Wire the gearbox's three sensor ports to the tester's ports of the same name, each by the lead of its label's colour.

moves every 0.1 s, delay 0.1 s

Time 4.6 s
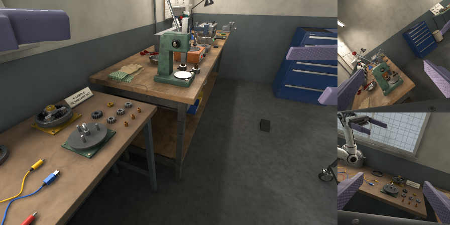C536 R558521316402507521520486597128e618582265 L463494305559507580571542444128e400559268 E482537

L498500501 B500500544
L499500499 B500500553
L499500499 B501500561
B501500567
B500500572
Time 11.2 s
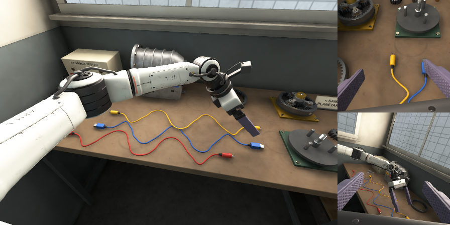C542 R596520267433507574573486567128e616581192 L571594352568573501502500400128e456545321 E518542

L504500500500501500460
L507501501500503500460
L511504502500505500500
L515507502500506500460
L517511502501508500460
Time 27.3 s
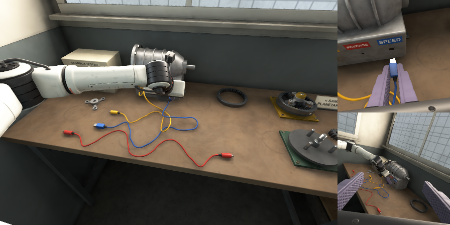C542 R596519267433507574573486567128e616581192 L502594387512574566598500482016e422540321 E518542

L504501513
L503501511
L502500509
L501499508
L501500507
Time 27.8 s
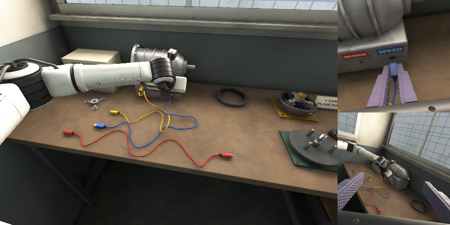C542 R596519267433507574573486567128e616581192 L503594393512574566598500482016e425540322 E518542

L501500507
L502501511
L503501515
L503501515
L503501516e505498501
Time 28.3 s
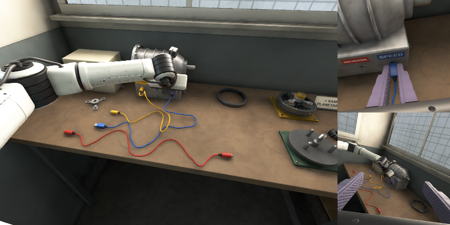C542 R596519268433507574573486567128e616581193 L504594396511575565598500482016e428540323 E518542

L502501513
L502501512503500499500
L501501508
L501501503
L500500501
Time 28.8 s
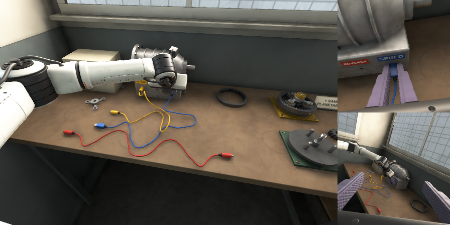C542 R596519267433507574573486567128e616581192 L504594396512574566598500482016e427539322 E518542

L500500499
hold
hold
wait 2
L501500499500500500514
hold
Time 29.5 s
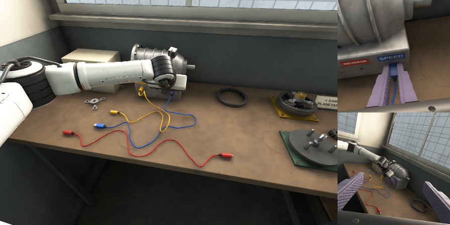C542 R596519267433507574573486567128e616581192 L504594396512574567598500482016e426539322 E518542

hold
hold
L499500500
hold
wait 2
L500495494
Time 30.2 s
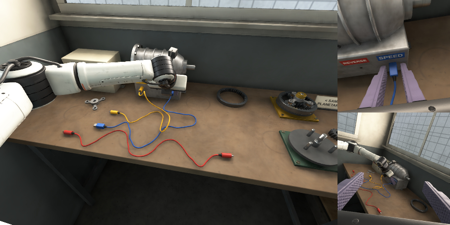C542 R596519267433507574573486567128e616581192 L504594395512574567598500482030e426539322 E518542

L500489485500502500500
L503486475500507500500
L506486467499512500500
L509489463499516501500
L511492462499517501500e481492495
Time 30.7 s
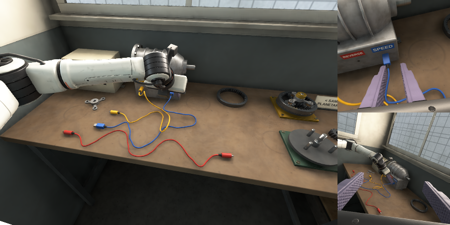C542 R596519267433507574573486567128e616581192 L506588381523574563594500466030e418537320 E518542

L512495464499518500500
L513497465499518500500
L513497466499518500500
L513499467499517501500
L514501468500517501500
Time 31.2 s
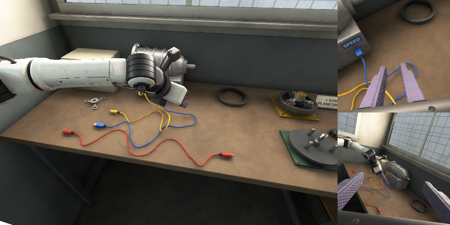C542 R596519267433507574573486567128e616580192 L513585361542575552577501437030e411534317 E518542

L514501469499518500500
L514502469499518500500
L515502469499518500500e498498499
L516503469499518500500e500497500
L516504469500517500500
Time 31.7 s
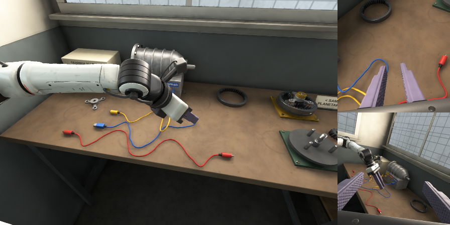C542 R596520267433507574573486567128e616581192 L522587342557575532549501413030e408535316 E518542

L517507467500517501500
L519508467499518501500
L521509470499516500500
L520511474499514500500
L517512482499511500500
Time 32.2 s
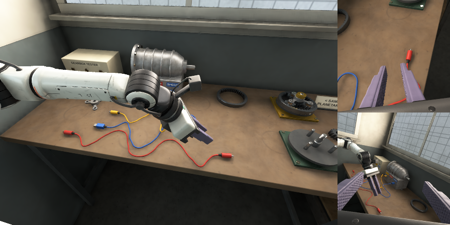C542 R596520267433507574573486567128e616581192 L533592326563576513520500402030e414537319 E518542

L513511491500507500500
L507506496500503500500
hold
hold
hold
hold
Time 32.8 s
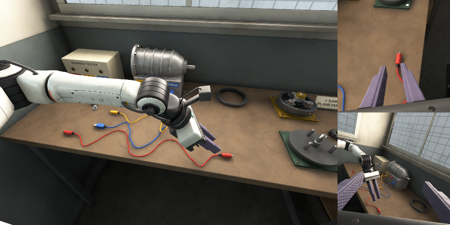C542 R596520267433507574573486567128e616581192 L536594324564576511516500401030e417539320 E518542

L507504499500505500500
L514508498500510500500
L518512497500513500500e515504504
L518515497500514500500e517506504
L516516498500512500500e516509503
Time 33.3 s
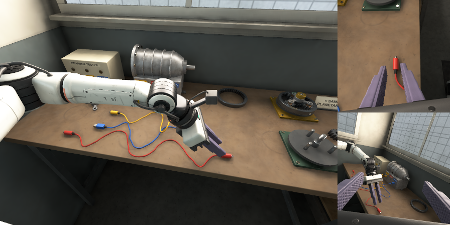C542 R596520267433507574573486567128e616581192 L544600323565576497496500400030e424541321 E518542

L513516498500508500500e514509502
L509513499
L505510499
L503505500
hold
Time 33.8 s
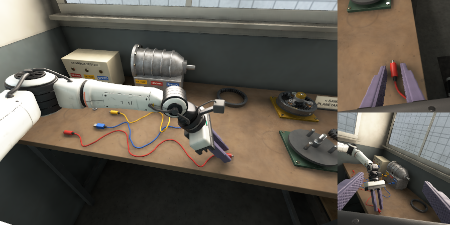C542 R596520267433507574573486567128e616581192 L547606322564576494491500400030e429545322 E518542

hold
L499500500500500500470
hold
hold
hold
hold
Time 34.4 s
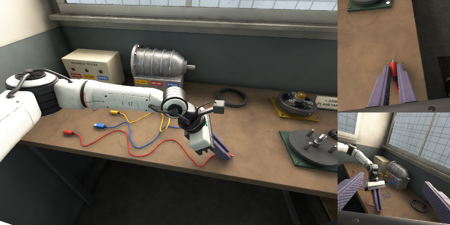C542 R596520267433507574573486567128e616581192 L547606322564576494491500400013e429545322 E518542

hold
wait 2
L498491502500499500500
L493482505500496500500
L484477511500491500500
L476478517500487500500
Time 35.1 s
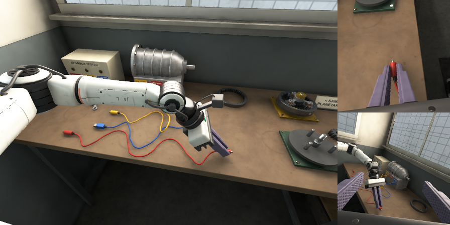C542 R596520267433507574573486567128e616581192 L543599325565576499498500400013e425541321 E518542

L471481521500484500500
L469486523500483500500
L470490523500483500500
L471494523500483500500
L472495523500482500500e481494492
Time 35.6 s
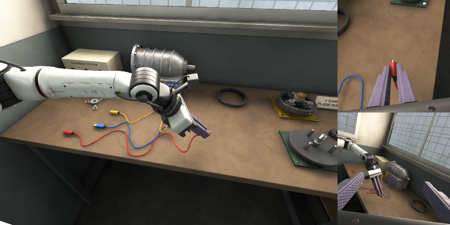C542 R596520267433507574573486567128e616581192 L525592339562576522533500406013e410537317 E518542

L472496522500482500500e483495492
L473497522500483501500e485497493
L474498522500483501500e489497494
L474499522500482500500
L474500522500482500500
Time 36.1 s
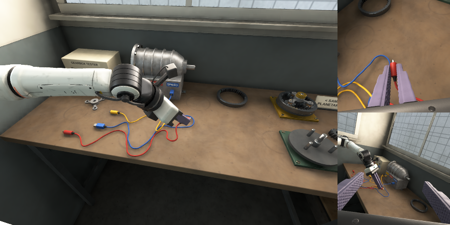C542 R596519267433507574573486567128e616581192 L510590351551576541563500422013e402535313 E518542

L474500522500483500500
L475500524500483500500
L475502524500482501500
L474503525500482501500
L475502527500482500500
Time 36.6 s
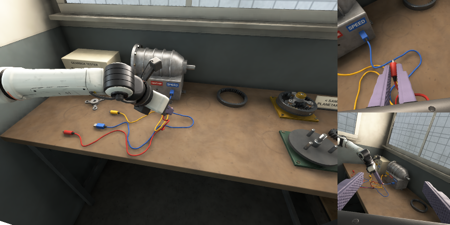C542 R596519267433507574573486567128e616581192 L496591365534576555585500448013e400536312 E518542

L475503529501483500500e502500501
L476504531501483500500e505497503
L477504533500483500500e509499505
L483505534500484500500
L489506533500487501500
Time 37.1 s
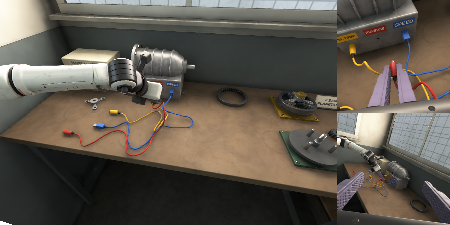C542 R596519267433507574573486567128e616580192 L485593381517576562597500474013e403536314 E518542

L495504527500492501500
L500501519501496500500
L501500509
hold
L500500500
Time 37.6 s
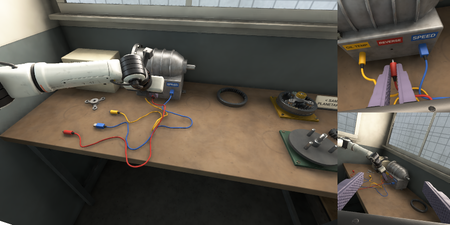C542 R596519267433507574573486567128e616580192 L484594389511576564598500482013e408537316 E518542

hold
L500500501
L501500506
L503501511
L503501513
L503500512
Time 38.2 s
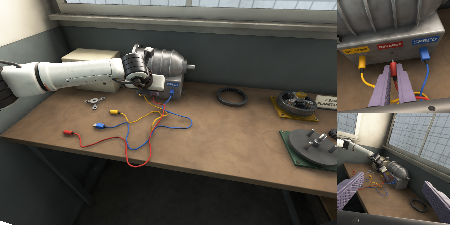C542 R596519267433507574573486567128e616580192 L485594394511576564598500482013e410538317 E518542

L502500509
L501500507
L501500506
L501500507
L502500509
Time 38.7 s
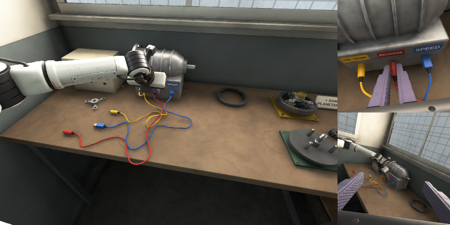C542 R596519268433507574573486567128e616581193 L486594397511576564598500482013e413538318 E518542

L502500511
L502500512
L502500513
hold
hold
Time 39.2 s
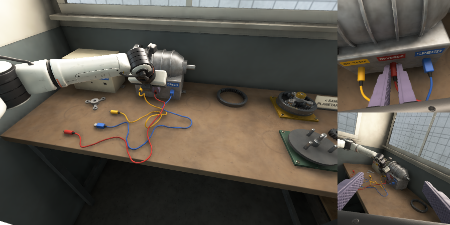C542 R596519268433507574573486567128e616581193 L486594399511577563598500483013e415538319 E518542

L501500506
L501500503
L500500500
L500500499
hold
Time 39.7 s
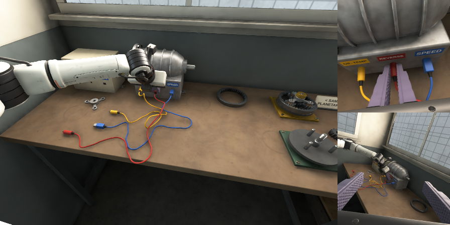C542 R596519267433507574573486567128e616580192 L486594399511576564598500482013e413538318 E518542

hold
hold
L500500498
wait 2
L500500498499500500517
hold
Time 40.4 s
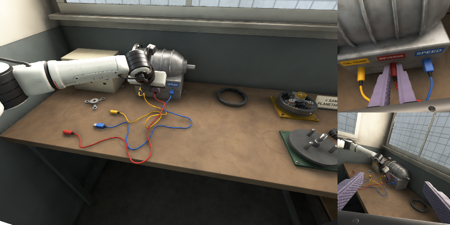C542 R596519267433507574573486567128e616580192 L486594399511576564598500483013e413538318 E518542

hold
L500500497500500500500
hold
hold
hold
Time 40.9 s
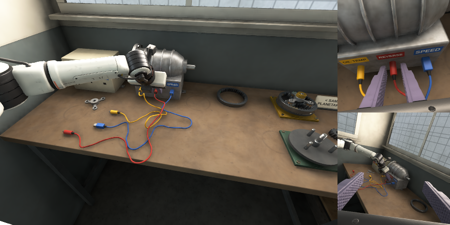C542 R596519267433507574573486567128e616580192 L486594398511576564598500483030e413538318 E518542

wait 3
L500500501
hold
L501500501
hold
L500500500
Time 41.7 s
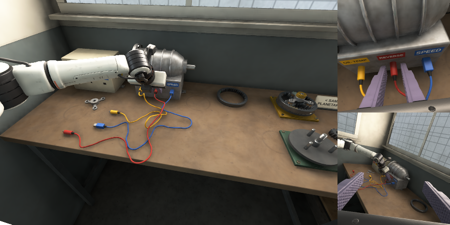C542 R596519267433507574573486567128e616580192 L486594398511576564598500483030e413538318 E518542

hold
L499499499
L498494494500499500500
L496489487500497500500
L492486481500492500500e494490498
L488486477500487500500
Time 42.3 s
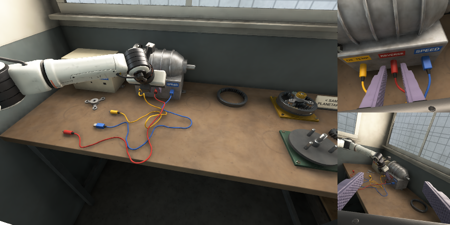C542 R596519267433507574573486567128e616580192 L485591394509576564599500486030e411536317 E518542

L486489475499483500500
L484492474499482500500
L483494475499482500500
L483496476499481500500
L484498477499481500500
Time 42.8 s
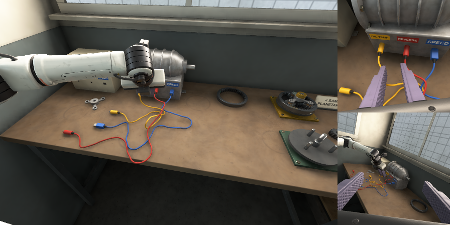C542 R596519267433507574573486567128e616581192 L475586379487576563598499522030e412534318 E518542

L484499478499481500500
L483501479499481501500
L482501480499481501500e508499503
L482502480500481500500e505492501
L482503479500481500500e504484501
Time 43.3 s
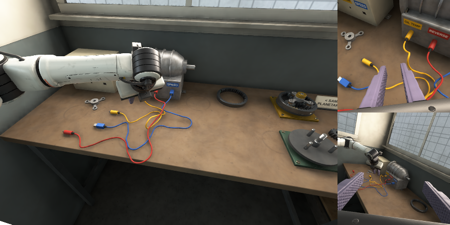C542 R596520267433507574573486567128e616581192 L467586369467577555585499552030e415533319 E518542

L481503480499481500500e505484501
L481504481499482500500e504484500
L479507480499482500500e502486499
L478508481499481500500e499487498
L477509484499482500500e498489498
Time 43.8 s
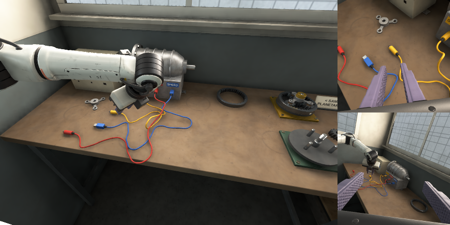C542 R596519267433507574573486567128e616581192 L456589357450577540562499579030e416524318 E518542

L478511487499485500500e494493497
L483512492500489500500e496496498
L488510497500492500500e498498499
L494505500e498498499
hold
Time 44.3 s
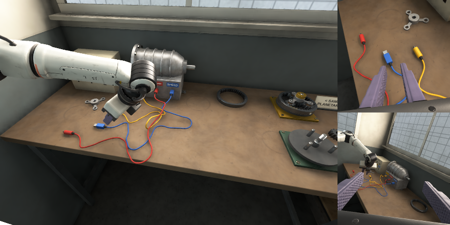C542 R596520267433507574573486567128e616581192 L446594353443577527542500591030e414522317 E518542

hold
L501500500
L499501500500499500500
L493504501500495500500e498497499
L486507503500490500500e499495499
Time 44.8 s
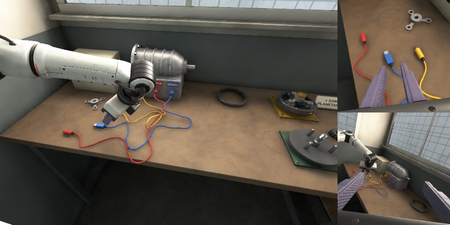C542 R596519267433507574573486567128e616581192 L444595353442578524537500593030e414522317 E518542

L482511504500486500500e500500500
L482514503500485500500
L484516503500488500500
L486516502500492500500
L490514501500496500500
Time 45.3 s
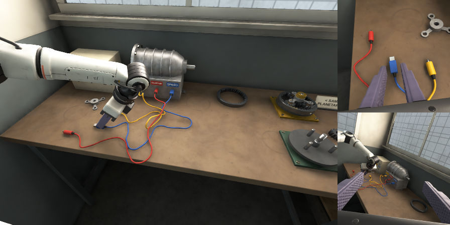C542 R596519267433507574573486567128e616581192 L435603355438578510516500599030e413525318 E518542

L494511501
L498506501
hold
hold
L500500500500500500470
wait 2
